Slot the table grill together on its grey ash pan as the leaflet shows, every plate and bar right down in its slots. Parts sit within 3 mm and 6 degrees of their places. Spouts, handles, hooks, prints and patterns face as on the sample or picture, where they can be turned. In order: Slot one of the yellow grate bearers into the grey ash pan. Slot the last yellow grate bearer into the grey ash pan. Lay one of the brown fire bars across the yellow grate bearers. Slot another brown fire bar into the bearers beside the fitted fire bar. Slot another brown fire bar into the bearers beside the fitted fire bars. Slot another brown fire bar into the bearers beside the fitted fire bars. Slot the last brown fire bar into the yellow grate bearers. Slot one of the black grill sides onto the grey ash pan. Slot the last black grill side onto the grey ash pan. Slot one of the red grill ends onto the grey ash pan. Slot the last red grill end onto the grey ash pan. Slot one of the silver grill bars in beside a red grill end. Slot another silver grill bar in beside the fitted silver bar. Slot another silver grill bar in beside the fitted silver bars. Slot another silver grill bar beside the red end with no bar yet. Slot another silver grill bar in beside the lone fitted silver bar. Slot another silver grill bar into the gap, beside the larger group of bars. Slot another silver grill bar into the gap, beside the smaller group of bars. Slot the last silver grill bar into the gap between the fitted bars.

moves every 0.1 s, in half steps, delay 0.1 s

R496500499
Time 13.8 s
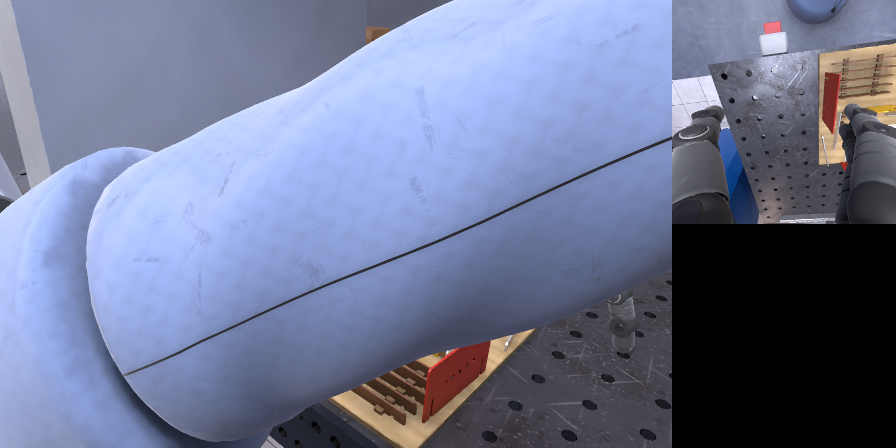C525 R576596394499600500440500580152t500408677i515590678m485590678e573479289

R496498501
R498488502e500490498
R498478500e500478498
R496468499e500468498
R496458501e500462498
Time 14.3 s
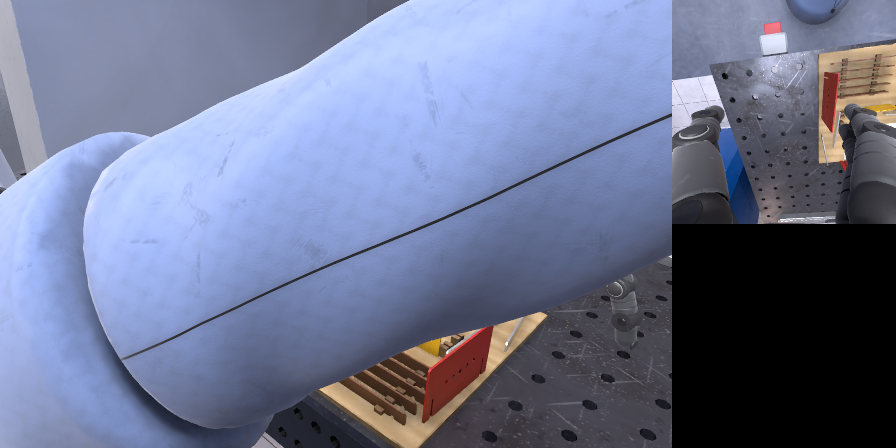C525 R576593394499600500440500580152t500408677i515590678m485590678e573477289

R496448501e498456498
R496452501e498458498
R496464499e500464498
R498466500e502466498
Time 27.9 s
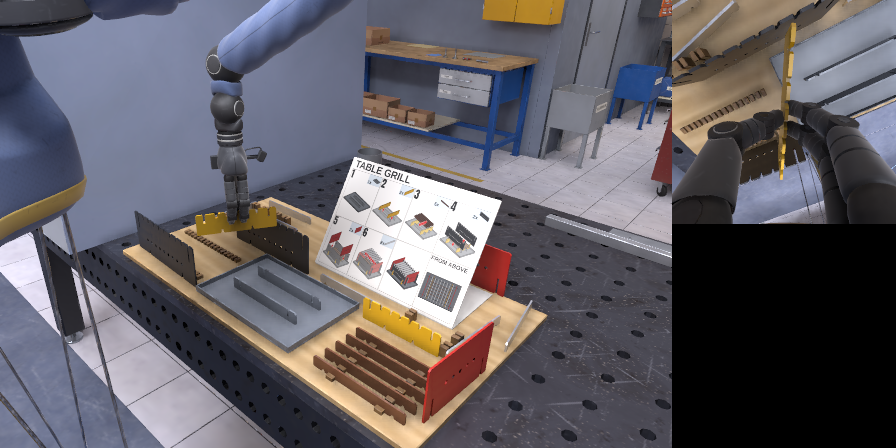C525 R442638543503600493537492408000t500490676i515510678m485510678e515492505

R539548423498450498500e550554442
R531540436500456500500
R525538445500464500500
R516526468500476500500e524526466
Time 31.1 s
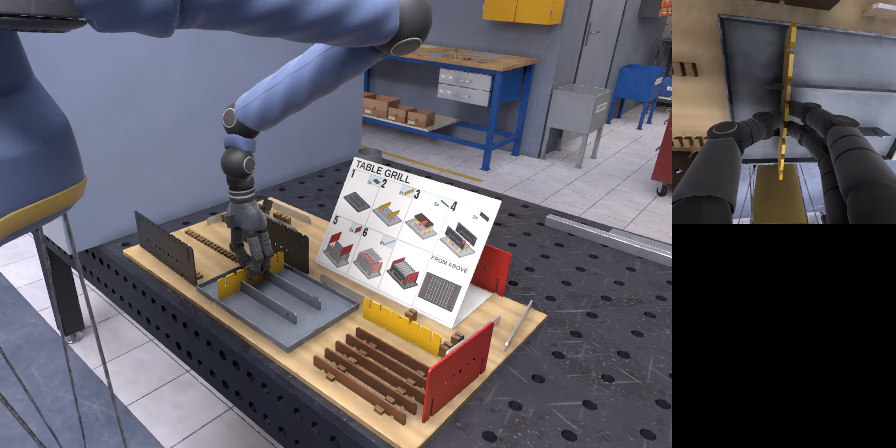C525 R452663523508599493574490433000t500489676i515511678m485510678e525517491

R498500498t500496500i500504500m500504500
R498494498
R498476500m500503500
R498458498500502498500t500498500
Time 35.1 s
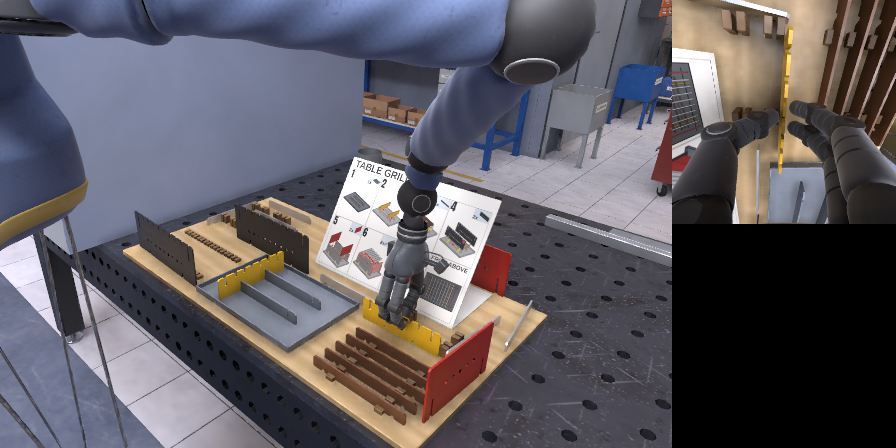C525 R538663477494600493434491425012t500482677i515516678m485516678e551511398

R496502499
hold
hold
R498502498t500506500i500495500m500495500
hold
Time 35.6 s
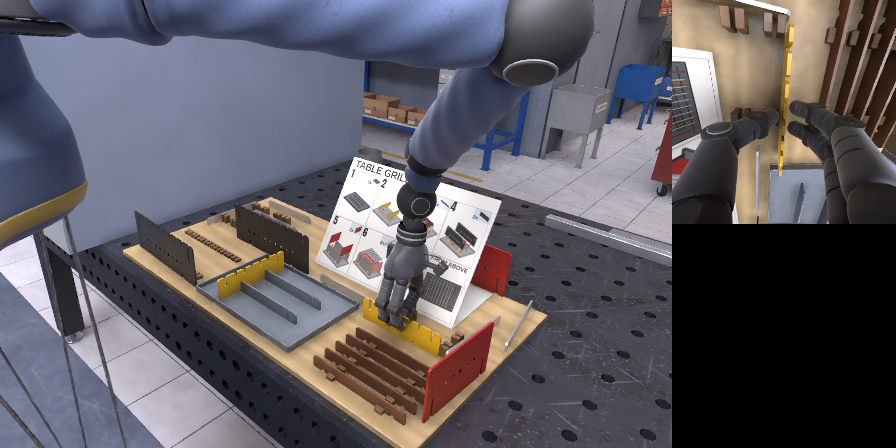C525 R538664478495600493434491425012t500482677i515516678m485516678e551511399

R496502497t500506500i500495500m500495500
R496504499t500501500i500494500m500495500
Rt500503499i500498500m500498500
R496502497t500514494i500492496m500492496
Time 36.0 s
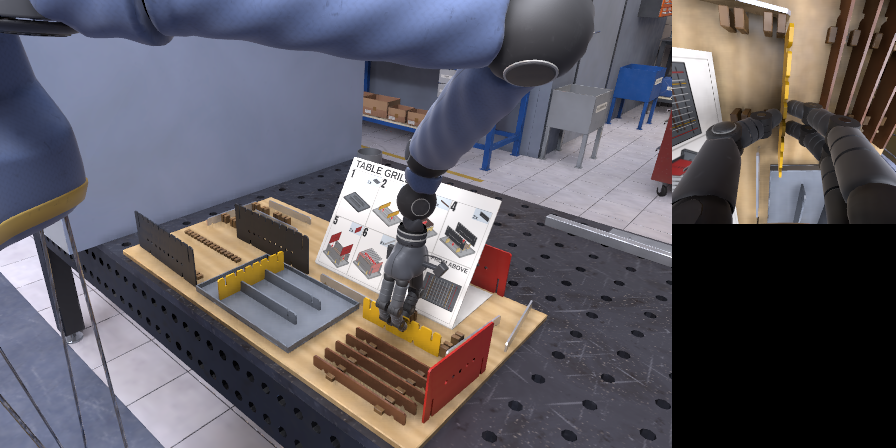C525 R538665478495600493434491425003t500486678i515511678m485511678e551511399

Rt500525487i500484492m500484492
R498496498t500533481i500478488m500478488
R497478495i500480489m500480490
R494456497i500480489
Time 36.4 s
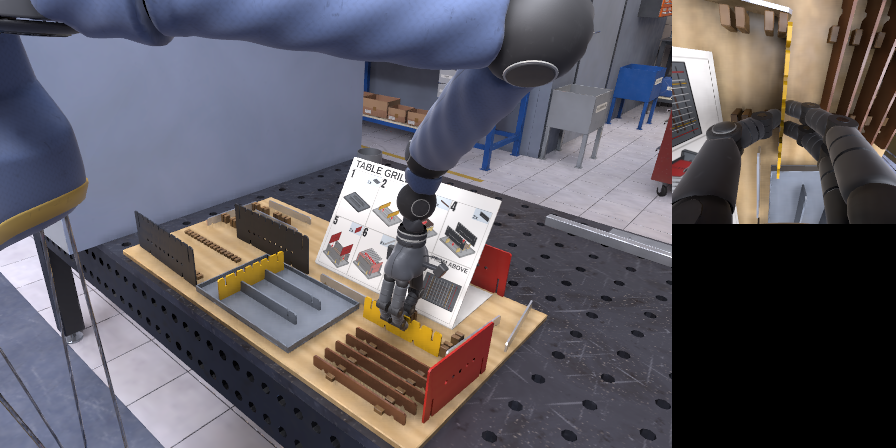C525 R538665478495600494434492425000t500487677i515508677m485508677e551511399

R483438503500510500500i500479489m500480490
R472432509500522500500e499480482
R455456513498536502500e501486496
R440482518498550502500e502496514
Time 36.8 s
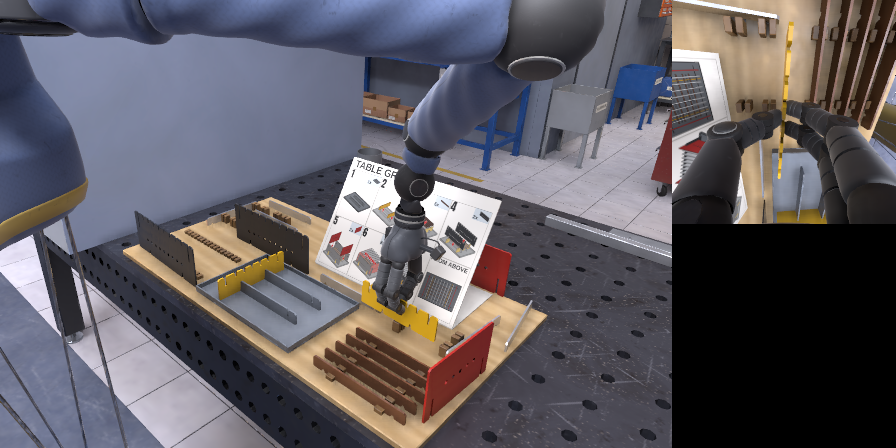C525 R535653478494600494428492431000t500488676i515509677m485508677e551508394

R434496519498554500500
R434496519500554500500
R434496517500554500500
R434494517502554500500
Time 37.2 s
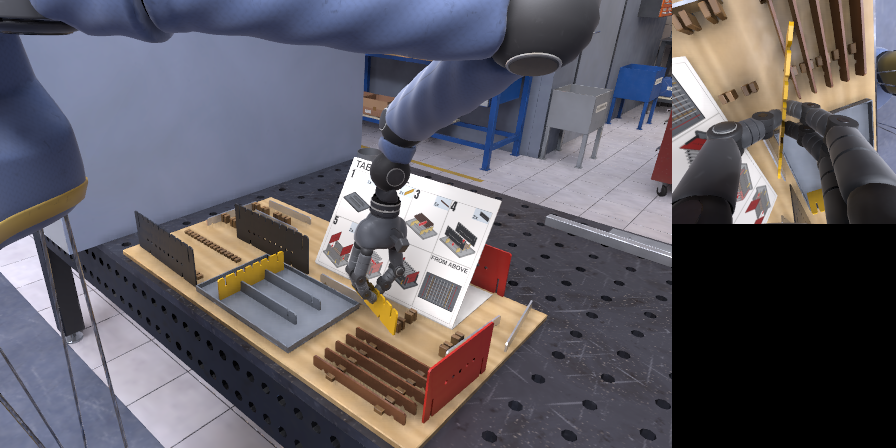C525 R521651483492600496407491465000t500488676i515508677m485508677e551508398

R432494517502556502500
R432494519500556502500e500504522
R432494519500554502500e500504526
R434496517500554500500e500506526
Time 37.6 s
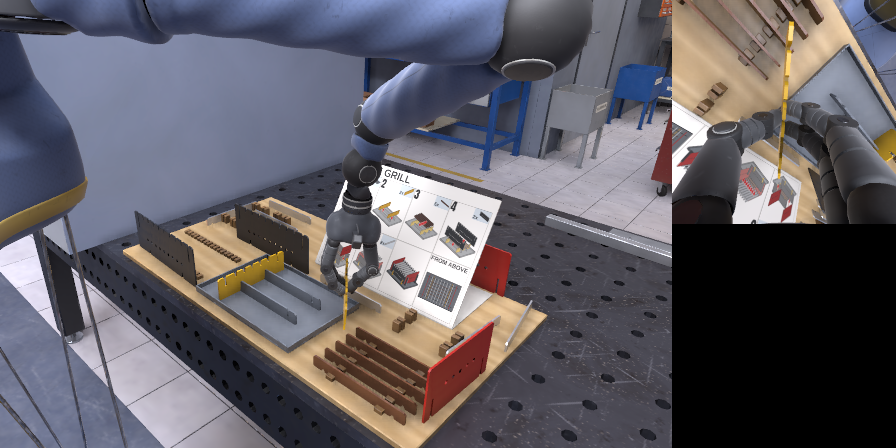C525 R507650487491600500401491507000t500488676i515508677m485508677e552510402

R432496517500554500500e502506527
R434494517500554502500
R438496516500550502500
R445500513500544502500
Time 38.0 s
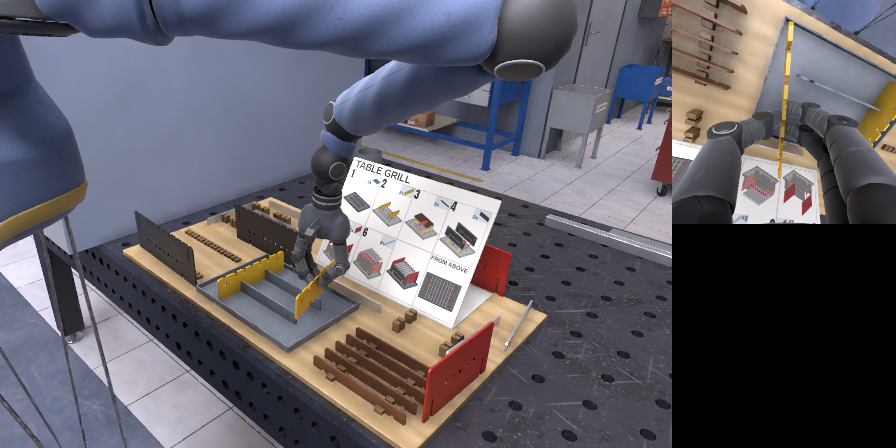C525 R492649492492600503412491546000t500488676i515508677m485508677e552512410

R462508510502530500500
R477518504502518500500
R490516500
R498508500
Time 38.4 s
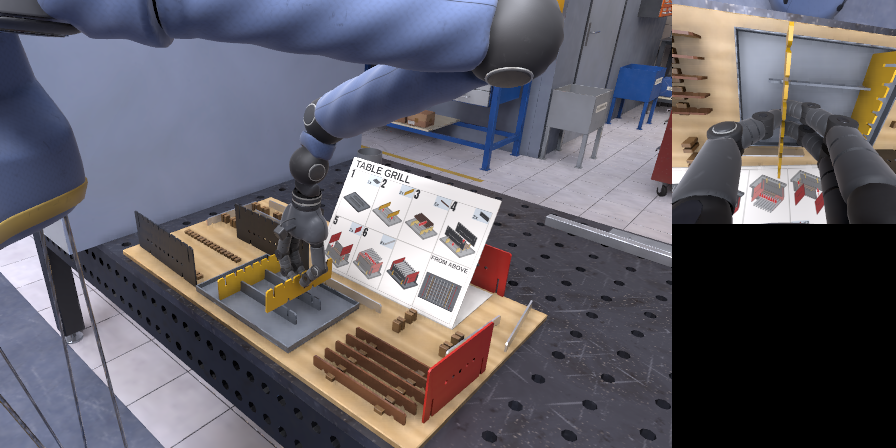C525 R484651494493600505426491567000t500488676i515508677m485508677e551516416

R498504500500500500500
hold
R498500500
hold
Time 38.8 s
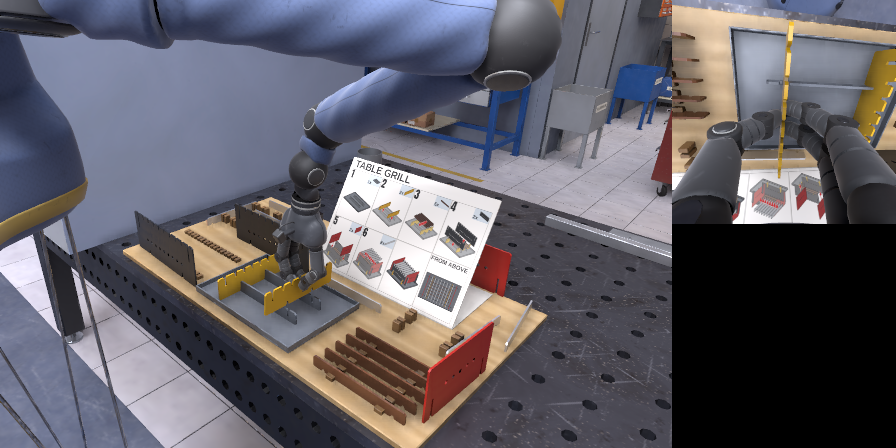C525 R484653494493600505427491567000t500488676i515508677m485508677e551516417

hold
hold
R496502499497500495500
R496506499493500493500
R498508502495500493500
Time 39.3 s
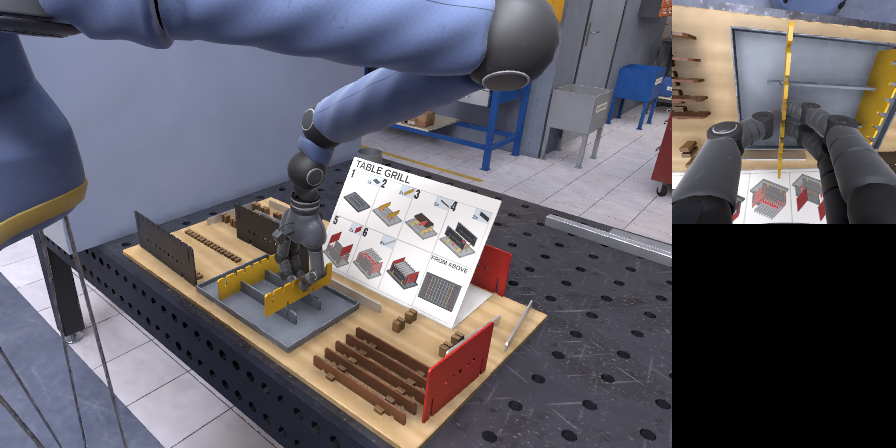C525 R484653494494600504426493567000t500488676i515508677m485508677e551517419

R498508500497498495500
R498510498
R498514498498500498500e501496508
R498520498
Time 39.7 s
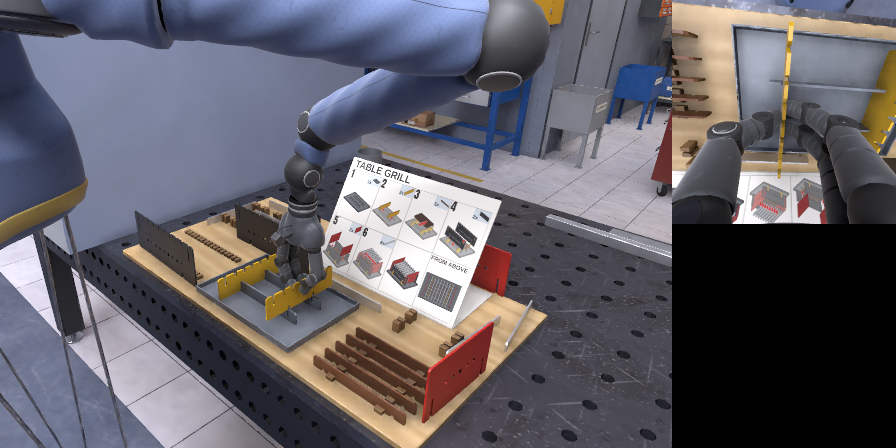C525 R484656494497600501426497567000t500488676i515508677m485508677e550518424

R496522501
R496522499
R498520500
R498514500
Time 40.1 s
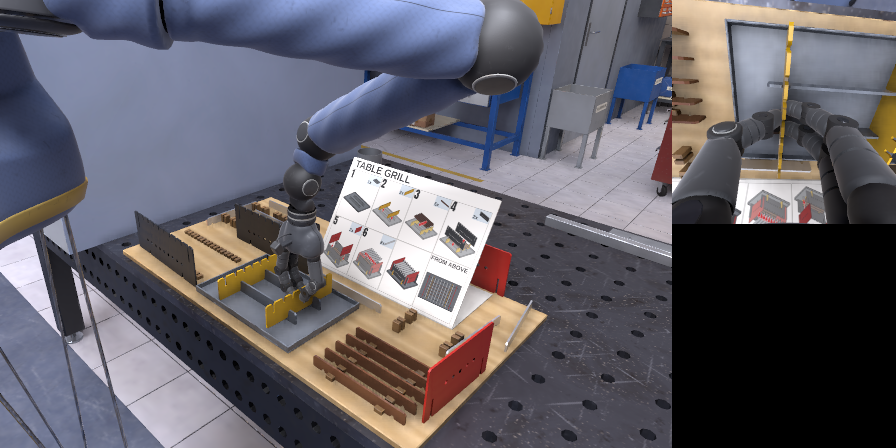C525 R484661494498600501426498567000t500488676i515509677m485508677e550520427

R498506498
R498502498
hold
hold
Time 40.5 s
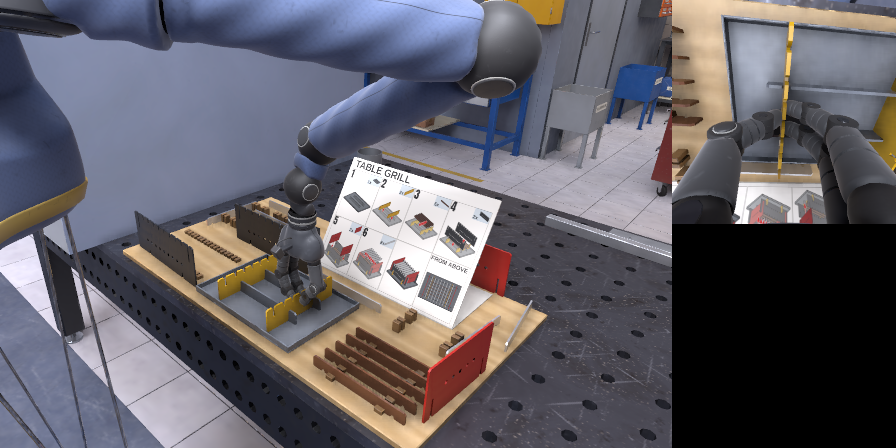C525 R484663495498600501426498567000t500489676i515509677m485508677e550521427

R498502500t500516492i500489495m500489495
Rt500499500i500499500m500499500
Rt500499500i500501500m500501500
Rt500498500i500503500m500503500
R498500498t500497500i500504500m500504500
R496494497t500496500i500504500m500504500
R496476499
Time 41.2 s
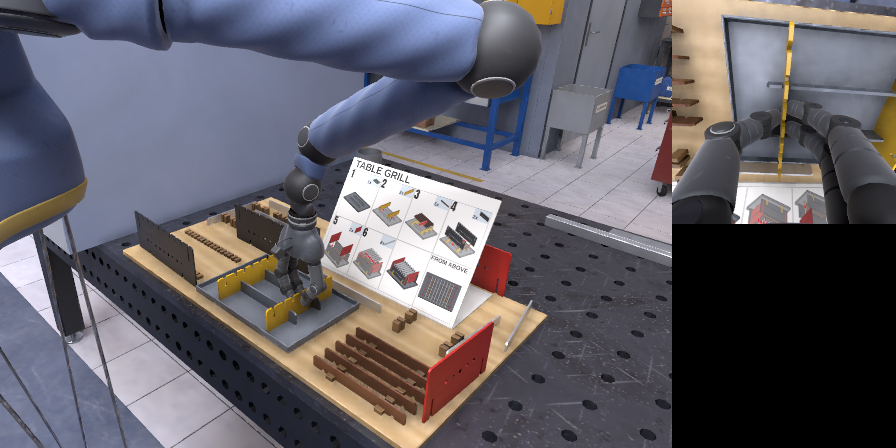C525 R484663494498600501426498567004t500485677i515512677m485511677e550521427

R498458498i500502500m500503500
R504444487500490500500i500502500
R511444471500478500500
R521470451500464500500m500501501e508470430
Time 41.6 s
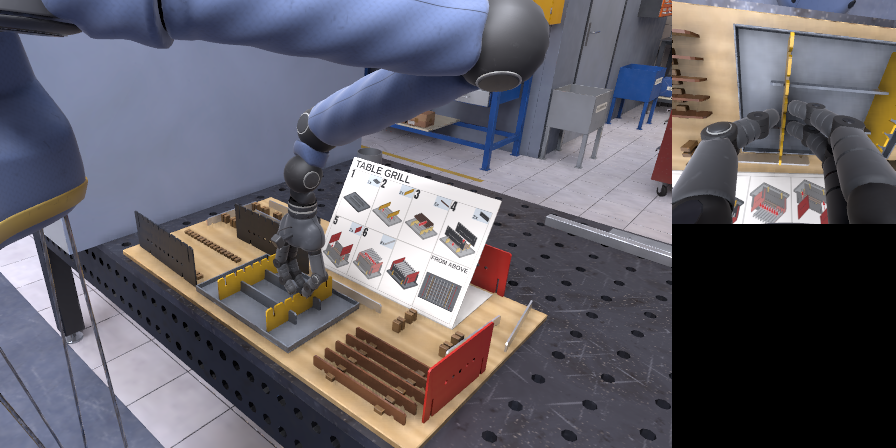C525 R484654493497600501424497565010t500482677i515515678m485515677e551517422

R529498434498452498500m500501501
R533510426497446495500
R533512426497446493500
R535514427499446494500
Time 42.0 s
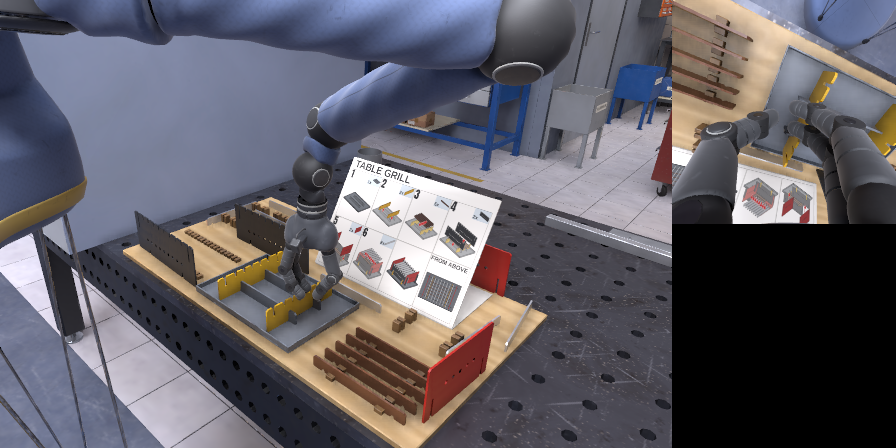C525 R491651480498600500406499535011t500482677i515516678m485516678e552513408

R533512426499446494500
R533512424499444492500
R531512426501446492500
R533512426501446492500
